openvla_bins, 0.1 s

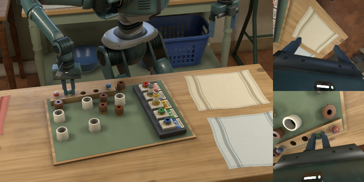R -273 2 1735, 2 82 57, -100 6 -6, 20. L 349 -248 1727, 2 83 56, 81 -35 48, 110. Base. Camera 1849, -2 -83 -56

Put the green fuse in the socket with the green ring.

128 120 123 128 128 128 27 128 128 128 128 128 128 255 128 128 128
